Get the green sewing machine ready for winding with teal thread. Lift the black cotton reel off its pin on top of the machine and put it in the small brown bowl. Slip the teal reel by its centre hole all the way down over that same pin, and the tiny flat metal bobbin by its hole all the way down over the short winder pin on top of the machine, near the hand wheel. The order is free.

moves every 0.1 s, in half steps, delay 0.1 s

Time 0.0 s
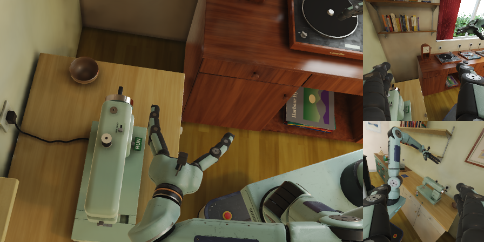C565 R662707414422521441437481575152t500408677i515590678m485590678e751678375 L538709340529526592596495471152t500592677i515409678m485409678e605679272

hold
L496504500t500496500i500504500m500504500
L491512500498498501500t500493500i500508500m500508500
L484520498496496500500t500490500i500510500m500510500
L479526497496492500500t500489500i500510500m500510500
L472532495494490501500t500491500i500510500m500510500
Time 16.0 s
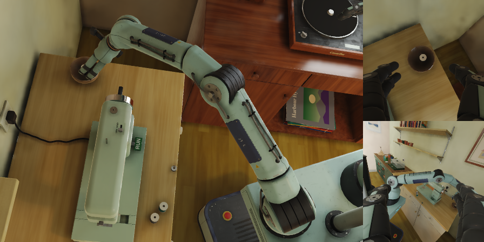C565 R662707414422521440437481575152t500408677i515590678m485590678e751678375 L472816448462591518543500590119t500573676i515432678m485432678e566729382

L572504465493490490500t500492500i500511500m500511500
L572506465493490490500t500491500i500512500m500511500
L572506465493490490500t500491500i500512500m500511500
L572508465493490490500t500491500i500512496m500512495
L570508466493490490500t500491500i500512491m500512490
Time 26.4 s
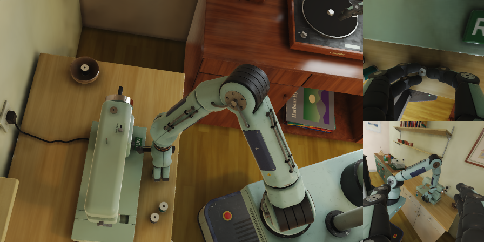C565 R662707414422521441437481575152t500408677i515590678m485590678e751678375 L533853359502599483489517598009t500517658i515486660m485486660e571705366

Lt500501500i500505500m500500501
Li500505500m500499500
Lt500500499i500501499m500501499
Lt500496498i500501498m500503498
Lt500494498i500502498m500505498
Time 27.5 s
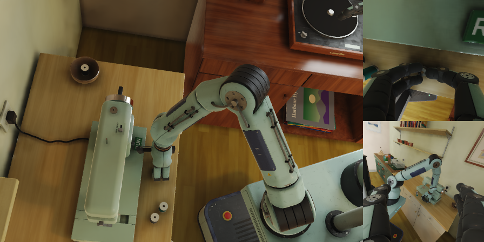C565 R662707414422521441437481575152t500408677i515590678m485590678e751678375 L533852359502599483489517598005t500516658i515489660m485487661e571704365

L518438505500498500500
L530422513t500495497m500505497
L525408526500496500500
L512402536498494501500i500505498m500506497
L495400542498494501500t500494496i500506497m500507496e553462472
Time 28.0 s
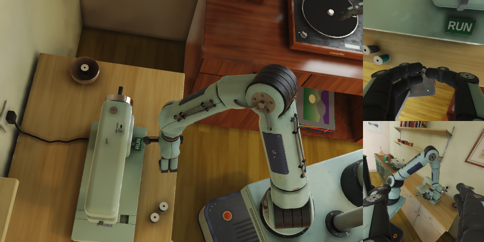C565 R663707414422521440437481575152t500408677i515590678m485590678e751678375 L537833362502599484487516598005t500515658i515489660m485488661e583693359

L480400542498494501500e538470472
L467400539498494501500e524480476
L461402540498492501500
L456404540500492500500
L451404538499492498500
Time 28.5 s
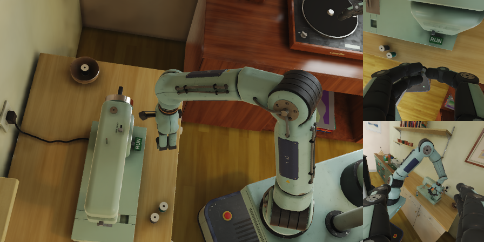C565 R662707414422521440437481575152t500408677i515590678m485590678e751678375 L530806373501599484481516597005t500516658i515489660m485488660e593685352

L446406536499492498500
L444408536501494497500
L437412535501494497500
L431418531501494497500
L426434525500494500500
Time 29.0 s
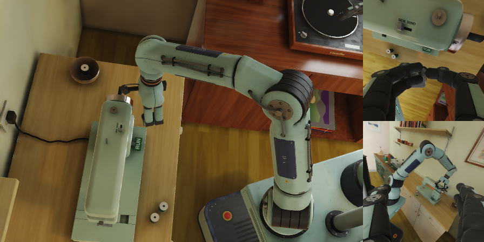C565 R663707414422521441437481575152t500408677i515590678m485590678e751678375 L516782382504599485475516595005t500516658i515489660m485488660e589687353

L425450519500496500500
L434470510
L449488503502498499500
L465502500
L477504497t500495497i500505497m500506496
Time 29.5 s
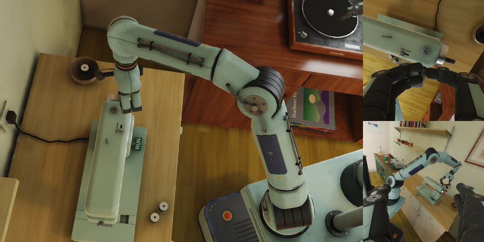C565 R662707414422521441437481575152t500408677i515590678m485590678e751678375 L500772386505599485472516595005t500516658i515489660m485488660e577696359

L486504498t500496498i500504498m500505497
L491504500
hold
L497502499
hold
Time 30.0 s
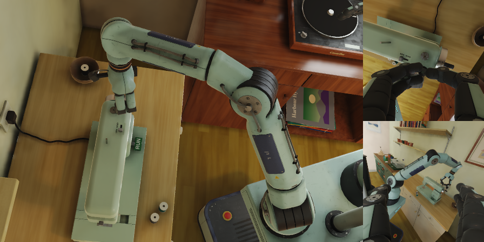C565 R662707414422521441437481575152t500408677i515590678m485590678e751678375 L497774385505599485472516595005t500516658i515489660m485488660e574698360

hold
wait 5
L489502496
L477502493504500500500
L472506491507500501500
L474508490
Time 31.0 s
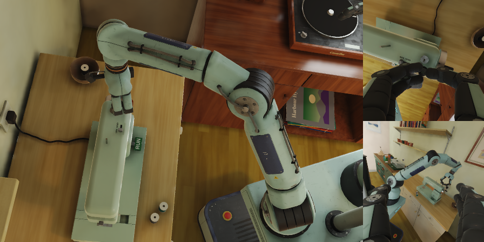C565 R662707414422521441437481575152t500408677i515590678m485590678e751678375 L493774385505599487472514595005t500516658i515489660m485488660e572699360

L482512495503500501500
L491514500
L497508499
hold
hold
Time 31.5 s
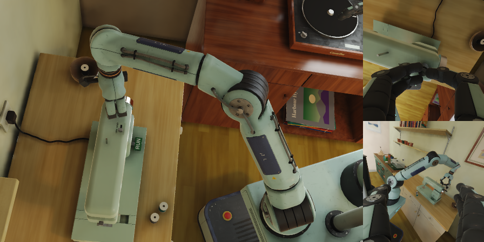C565 R662707414422521441437481575152t500408677i515590678m485590678e751678375 L490777384505599489472512595005t500516658i515489660m485488660e570701359

hold
hold
L500504500
L501506502
L501508502
L500510500
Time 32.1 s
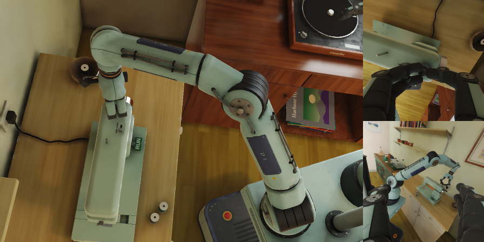C565 R662707414422521441437481575152t500408677i515590678m485590678e751678375 L490777384504599489472512595005t500516658i515489660m485488660e570701359

L500510500
L500510500
L500510500
L500512500m500506496
L500512500t500494497
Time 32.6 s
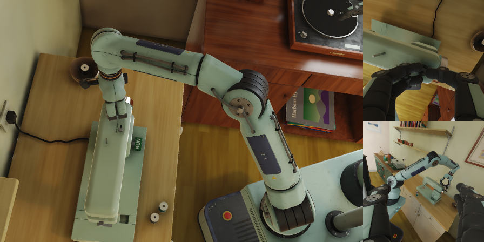C565 R662707414422521441437481575152t500408677i515590678m485590678e751678375 L490780384504599489472512595005t500516658i515489660m485488660e570701360

L500512500i500505498m500507496
L500512500t500493497
L500514500
L500516500
L500500500
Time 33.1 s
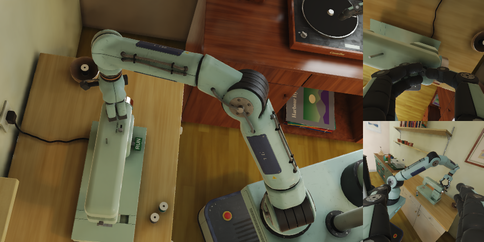C565 R663707414422521441437481575152t500408677i515590678m485590678e751678375 L490781384504599489472512595005t500516658i515489660m485488660e570701360

hold
hold
hold
hold
hold
Lt500494496i500505496m500506497
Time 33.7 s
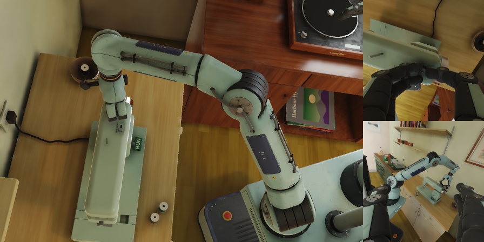C565 R662707414422521441437481575152t500408677i515590678m485590678e751678375 L490781384505599489472512595004t500515658i515489661m485488660e570701360

L500502500t500502500i500497498m500498499
L500500500t500511502i500488499m500488500
L500496500t500518502i500482500m500488500
Lt500517502i500482501m500483501
L500494500t500510500i500489500
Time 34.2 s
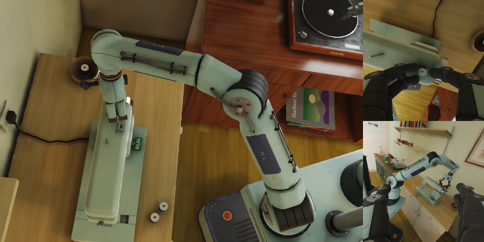C565 R662707414422521441437481575152t500408677i515590678m485590678e751678375 L490781384504599489472512595028t500527660i515476660m485478660e570701360

L500484500
L501472497
L514462492499496503500t500500499
L529460482496494506500t500499499
L547474472495490509500e553446467
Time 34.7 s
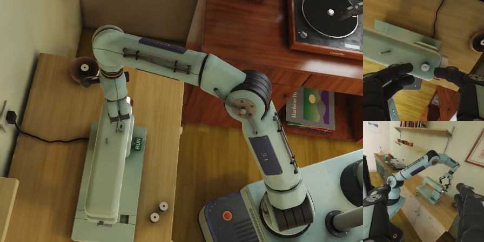C565 R662707414422521440437481575152t500408677i515590678m485590678e751678375 L492775383503599489470512595043t500534659i515469660m485469661e571699359

L557494465494490511500e561442459
L561508461492488512500
L562516463492488512500
L561518466492486510500
L559522465492486512500
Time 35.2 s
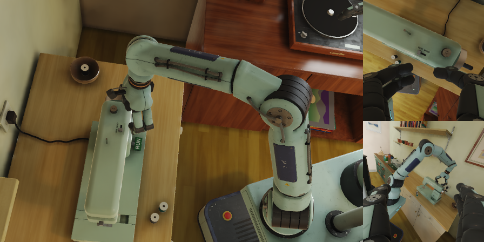C565 R662707414423521440437481575152t500408677i515590678m485590678e751678375 L507775373494598484459513590042t500533659i515469660m485469661e587685348

L556532459490484516500
L559542456488482517500
L555554451487480519500
L550564445485478520500
L543570441484476523500
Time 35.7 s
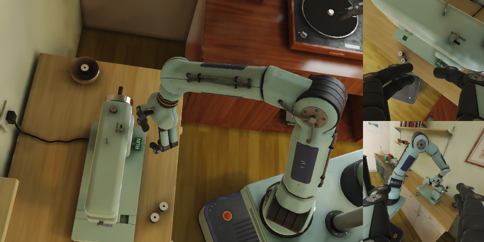C565 R662707414423521440437481575152t500408677i515590678m485590678e751678375 L521786361482595473443513581042t500533659i515469660m485469661e604680346

L541572440484476523500e558530575
L539574441482478523500e551542584
L537574441482480523500
L535576442482480523500
L535578442482482523500
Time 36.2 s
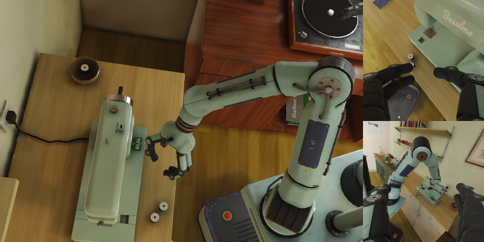C565 R662707414422521441437481575152t500408677i515590678m485590678e751678375 L531806344470584454425509566042t500533659i515469660m485469661e619689367

L530576445485484520500
L526570451489486518500
L521566455490488516500
L517564459491490513500
L511558466492492510500
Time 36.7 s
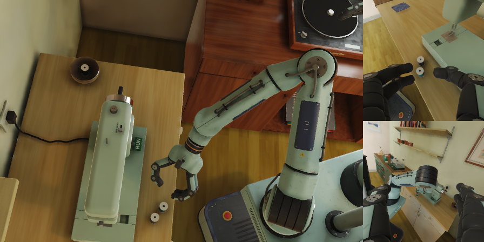C565 R662707414422521441437481575152t500408677i515590678m485590678e751678375 L538825330463571439416502554042t500533659i515469660m485469661e627715392

L506546475496494506500e502576539
L502532486499496503500
L500522491
L499514494500500500500e494516507
L498510496e501514508
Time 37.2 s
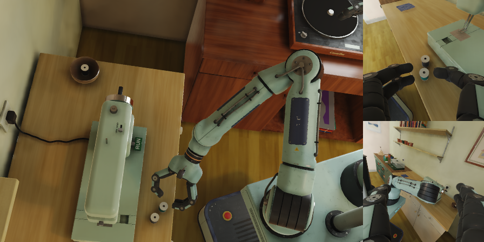C565 R662707414422521441437481575152t500408677i515590678m485590678e751678375 L539835325463567436413500550042t500533659i515469660m485469661e627733402

L500506500e502510505
Le501506502
L500502500
hold
hold
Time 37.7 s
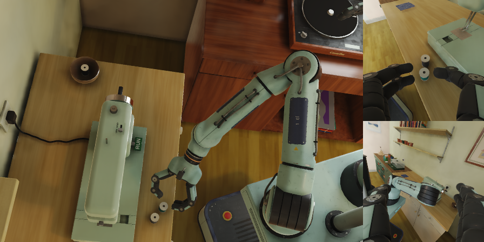C565 R662707414422521441437481575152t500408677i515590678m485590678e751678375 L539836325463567436414500550042t500533659i515469660m485469661e627736403

L498518495e490518507
L495536489e480536514
L493546485e474542516
L492544488e473538512
L495540489e473536508
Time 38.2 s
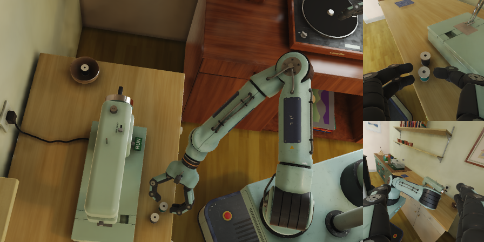C565 R662707414422521441437481575152t500408677i515590678m485590678e751678375 L538843322463567435413500550042t500533659i515469660m485469661e624742406

L496532491e479526507
L496518495e489512505
Le494502501
hold
hold
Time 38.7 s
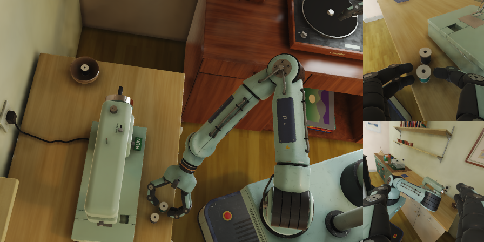C565 R662707414422521441437481575152t500408677i515590678m485590678e751678375 L537849321463567436414500550042t500533659i515469660m485469661e620749407

Lt500496500i500503500m500504499
Lt500494500i500505500m500506499
hold
Li500505500m500505500
Lt500498500i500505500m500505500
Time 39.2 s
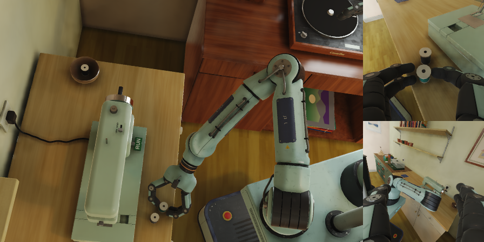C565 R662707414422521441437481575152t500408677i515590678m485590678e751678375 L537849321463567436414500550032t500528659i515473660m485474660e620748407

Lt500498500i500505500m500505500
Lt500497500i500505500m500505500
Lt500497500i500505500m500505500
Lt500496500i500505500m500505500
Lt500500499i500500499m500501500
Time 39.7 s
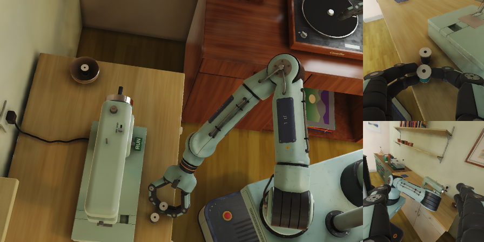C565 R662707414422521441437481575152t500408677i515590678m485590678e751678375 L537849321463567436414500550023t500525659i515480660m485480660e620748407

Lt500498498i500501499m500502499
Lt500495497i500503498m500504498
Lt500493497i500505498m500505497
hold
Lt500493497i500506498m500507497
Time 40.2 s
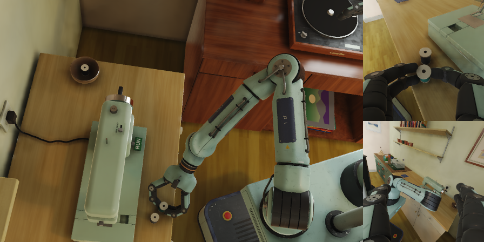C565 R662707414422521441437481575152t500408677i515590678m485590678e751678375 L537849321463567436414500550021t500524658i515480660m485481660e620748407

hold
Li500506498
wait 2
L500484500e513492501
L498464501500502500500e523486496
L495442509502506499500e533464491
L491426519503508497500e536446483
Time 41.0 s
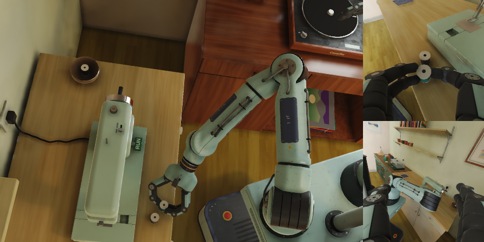C565 R662707414422521441437481575152t500408677i515590678m485590678e751678375 L537844321462567436414500551021t500524658i515481660m485481660e622747407

L484414532504510494500e535430475
L477410541505514491500
L472410550507516490500
L469412553507518490500
L468414554507518490500
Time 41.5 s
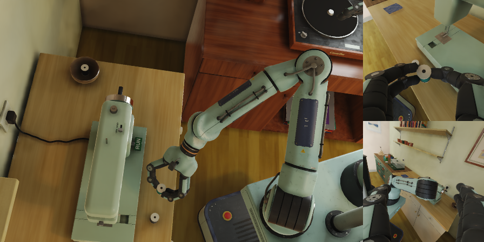C565 R662707414422521440437481575152t500408677i515590678m485590678e751678375 L531821332460573445421503562021t500524658i515481660m485481660e630728399

L467416557507518490500
L465416558505518496500
L465416558502520499500
L466416555501518502500e520466471
L465414549498516505500e517472475
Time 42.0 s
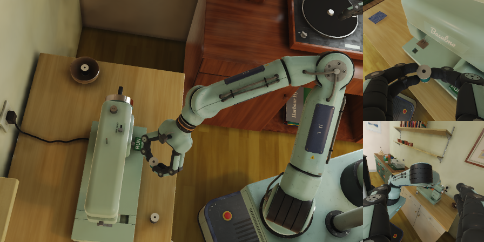C565 R662707414422521440437481575152t500408677i515590678m485590678e751678375 L523799347455578456433504575021t500524658i515481660m485481660e635712389

L463412539495516509500e519482483
L461410535493516510500
L457414535494512511500
L452420539494510511500
L448432537493506510500
